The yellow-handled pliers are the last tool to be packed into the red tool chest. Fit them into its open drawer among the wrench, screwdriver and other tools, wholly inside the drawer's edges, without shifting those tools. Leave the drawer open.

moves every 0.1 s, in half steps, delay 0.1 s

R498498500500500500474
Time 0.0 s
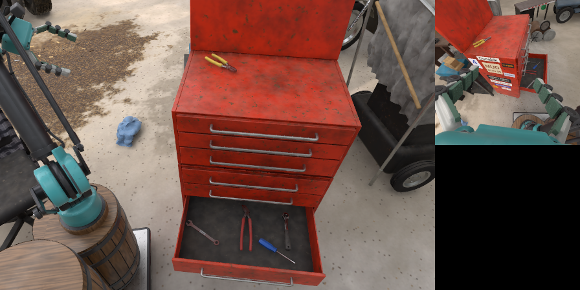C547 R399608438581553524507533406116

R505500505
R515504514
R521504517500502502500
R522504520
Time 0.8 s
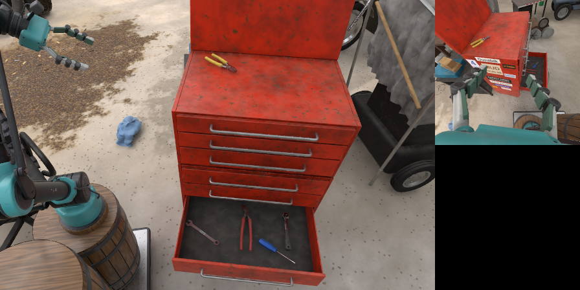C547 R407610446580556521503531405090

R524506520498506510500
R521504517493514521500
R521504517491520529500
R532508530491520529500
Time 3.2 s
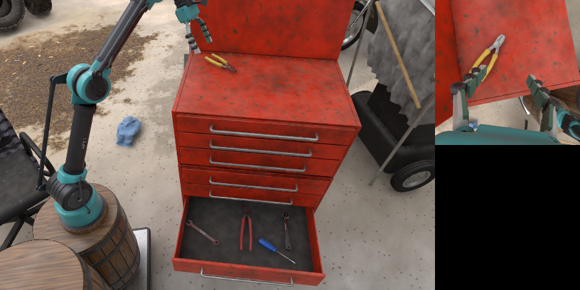C547 R493641520543588479457500410090

R516512504
R506506499
hold
hold
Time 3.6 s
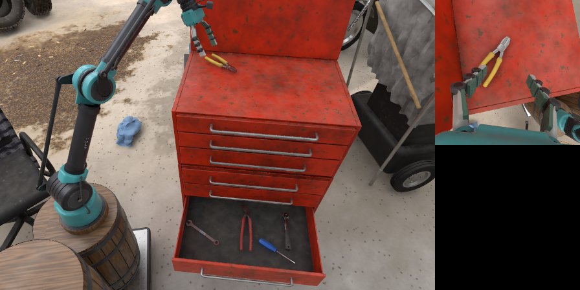C547 R496644521543588479457500410090

hold
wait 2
R495494495
R495492495
hold
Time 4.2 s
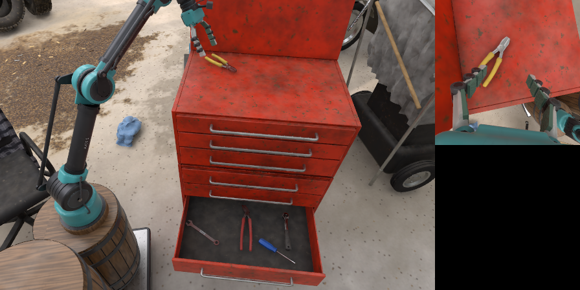C547 R496643521543588479457500410090

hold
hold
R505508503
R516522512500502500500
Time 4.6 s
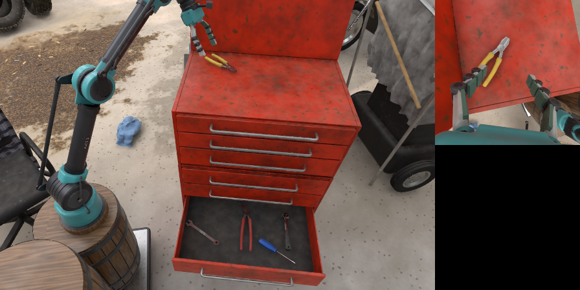C547 R496644521543588479457500410090

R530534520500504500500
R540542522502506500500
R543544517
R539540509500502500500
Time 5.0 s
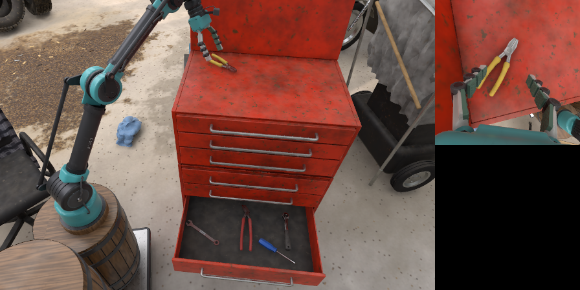C547 R505654526542588478454500411090

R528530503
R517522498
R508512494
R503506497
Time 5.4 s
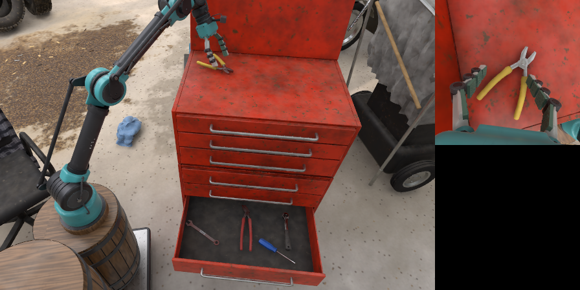C547 R509659526542588478454499411091

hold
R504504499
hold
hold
